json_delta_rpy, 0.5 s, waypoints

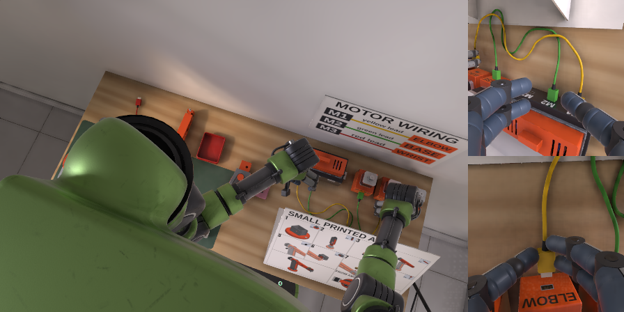R 523 -201 34, -6 14 -99, -40 91 15, 9, tips 0 -15 144, 12 9 146, -12 14 147. L 410 61 133, 15 -48 -86, -29 81 -50, 29, tips 0 23 145, 12 -22 146, -12 -22 146. Base. Camera 83 68 1285, 21 18 -96, 63 -77 -1

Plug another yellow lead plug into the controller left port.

{"right": {"position": {"x": 2.6, "y": 0.3, "z": 0.2}, "rotation": {"roll": -0.3, "pitch": -0.2, "yaw": 0.0}, "grip": 0.00, "thumb": {"thumb_x": 0.0, "thumb_y": 10.1, "thumb_z": -3.9}, "index": {"index_x": 0.0, "index_y": -8.1, "index_z": -3.2}, "middle": {"middle_x": 0.0, "middle_y": -10.4, "middle_z": -3.7}}, "left": {"position": {"x": -4.4, "y": -4.7, "z": 2.7}, "rotation": {"roll": -2.6, "pitch": -0.6, "yaw": 0.1}, "thumb": {"thumb_x": 0.0, "thumb_y": 0.3, "thumb_z": 0.4}, "index": {"index_x": 0.0, "index_y": -0.7, "index_z": -0.1}, "middle": {"middle_x": 0.0, "middle_y": 0.1, "middle_z": 0.0}}, "base": {"forward": 0.1, "left": 0.0, "turn_left": 0.0}}
